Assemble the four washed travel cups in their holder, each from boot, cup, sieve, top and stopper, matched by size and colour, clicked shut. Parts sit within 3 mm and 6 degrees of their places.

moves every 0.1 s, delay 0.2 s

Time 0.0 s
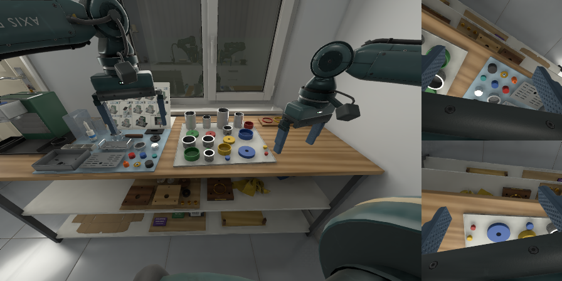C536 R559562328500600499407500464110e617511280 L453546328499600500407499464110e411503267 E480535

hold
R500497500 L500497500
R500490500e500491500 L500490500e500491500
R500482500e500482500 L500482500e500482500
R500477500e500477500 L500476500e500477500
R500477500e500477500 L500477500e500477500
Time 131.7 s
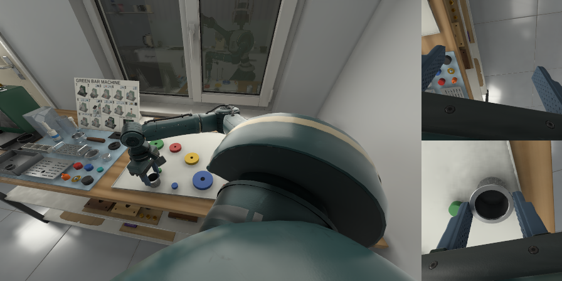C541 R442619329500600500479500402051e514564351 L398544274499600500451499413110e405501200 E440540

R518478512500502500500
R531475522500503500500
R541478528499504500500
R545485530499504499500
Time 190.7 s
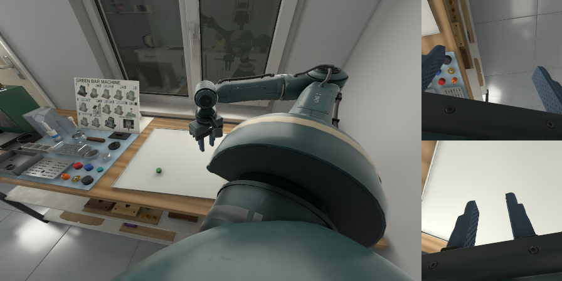C541 R493595346500600507423504437035e568534342 L398544274499600500451499413110e405501200 E440540

R444520495498487499500
R444522497498487500500e444527512
R446523498498487500500e446523506
R447525499498488500500
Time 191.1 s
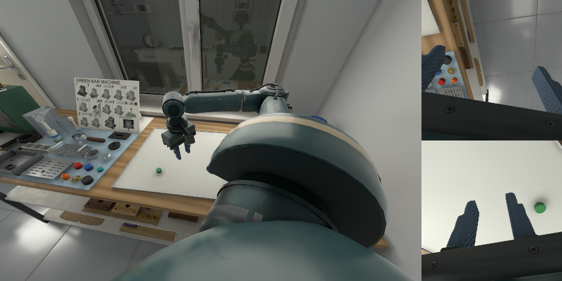C541 R470602344500600503436503423035e544549353 L398544274499600500451499413110e405501200 E440540

R453527499498489500500
R467525500499492500500
R480520500500495500500
R492511501
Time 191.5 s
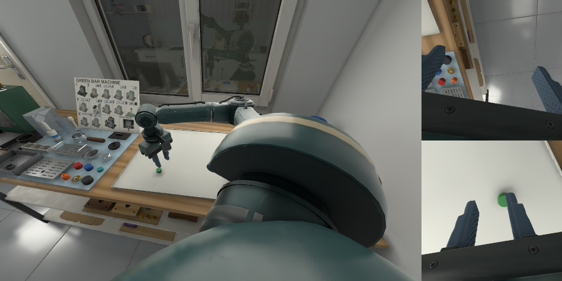C541 R448613342500600500450500414035e523559354 L398544274499600500451499413110e405501200 E440540

hold
hold
hold
R500507501
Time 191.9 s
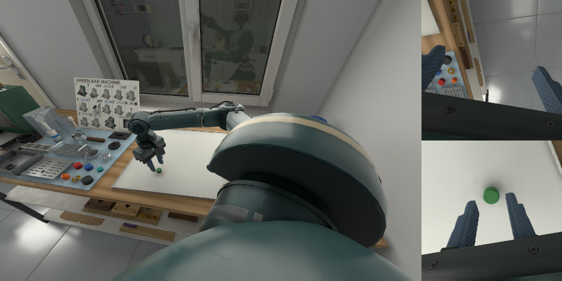C541 R443618343501600500454500411035e517562352 L398544274499600500451499413110e405501200 E440540

R499515501
R499519501
R499517501
R500510500
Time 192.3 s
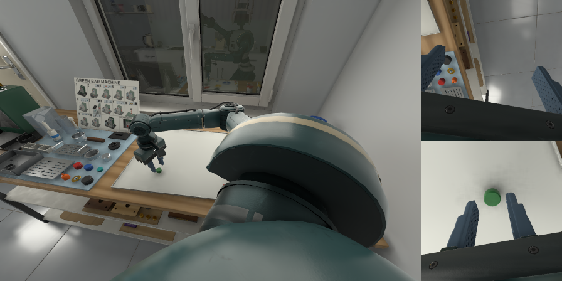C541 R443622343500600500453500411035e517564352 L398544274499600500451499413110e405501200 E440540

R500504500
R500500500
R500500500500500501475
hold
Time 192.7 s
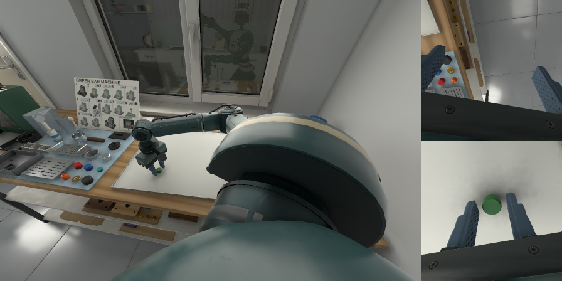C541 R443625343500600500454500411035e517565352 L398544274499600500451499413110e405501200 E440540

R500500500500500500500
hold
R500500500
hold
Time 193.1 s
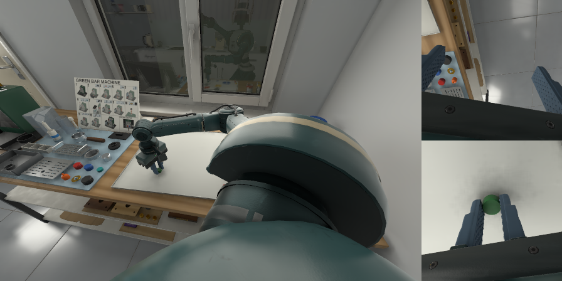C541 R443625343500600500454500411021e517565352 L398544274499600500451499413110e405501200 E440540

R501499500
R503491501
R509483503
R524476509500502500500
R539475514500503500500
R549478517500504500500
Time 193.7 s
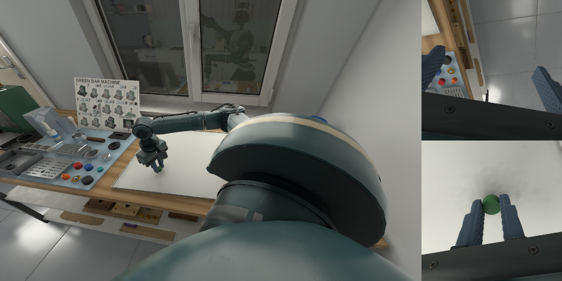C541 R446621344500600500453500411021e522561353 L398544274499600500451499413110e405501200 E440540

R553483518500503500500
R554486519499503499500
R554488519499504499500
R555489519500504500500
